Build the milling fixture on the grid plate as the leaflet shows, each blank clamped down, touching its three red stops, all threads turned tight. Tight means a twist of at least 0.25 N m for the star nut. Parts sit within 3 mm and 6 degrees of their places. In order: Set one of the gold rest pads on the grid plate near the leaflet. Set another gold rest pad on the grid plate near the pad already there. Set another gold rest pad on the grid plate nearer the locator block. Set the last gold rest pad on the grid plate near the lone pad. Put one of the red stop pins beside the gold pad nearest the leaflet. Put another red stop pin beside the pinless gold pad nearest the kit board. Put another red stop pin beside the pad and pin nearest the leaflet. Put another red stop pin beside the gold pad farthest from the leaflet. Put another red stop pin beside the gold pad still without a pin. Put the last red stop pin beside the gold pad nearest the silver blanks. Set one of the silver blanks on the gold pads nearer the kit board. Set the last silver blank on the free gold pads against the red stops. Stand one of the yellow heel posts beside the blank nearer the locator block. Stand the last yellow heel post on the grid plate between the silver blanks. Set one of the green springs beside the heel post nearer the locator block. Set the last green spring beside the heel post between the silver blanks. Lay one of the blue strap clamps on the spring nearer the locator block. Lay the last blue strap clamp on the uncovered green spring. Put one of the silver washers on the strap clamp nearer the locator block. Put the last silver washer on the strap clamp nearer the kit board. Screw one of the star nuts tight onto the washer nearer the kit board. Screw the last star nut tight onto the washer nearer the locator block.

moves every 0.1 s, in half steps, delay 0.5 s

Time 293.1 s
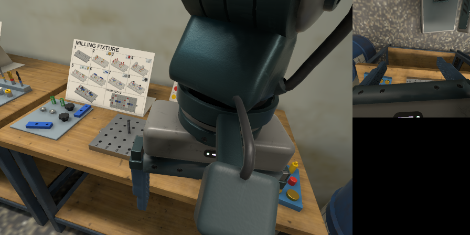C536 R509557281500600499400500507110e451478218

hold
R500498500
R497494505501500498500
R491486515
R485476524503502495500
R480466534506502492500
R473460542506500490500e460480514
R465456550505500488500e454476524
R455458561505500488500e451476529
R447460567508500490500e450476531
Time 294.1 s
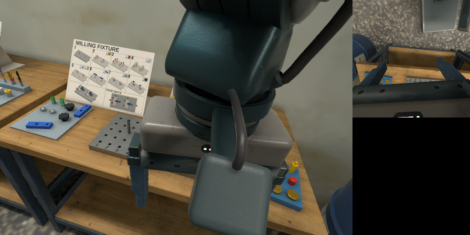C536 R508556282501600500400501507110e450477219

R440466573506500490500e448476538
R433476579504500493500e448476546
R428488584503498495500e451478553
R424500583501498498500e454480557
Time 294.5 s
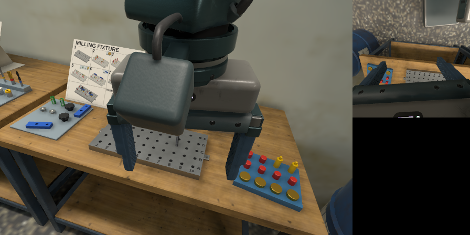C536 R503548290508600504401507508110e442473222

R419514580500498498500e457484560
R416528579498498500500e464488563
R417538572497498505500e471490565
R419546565498498509500e479492563
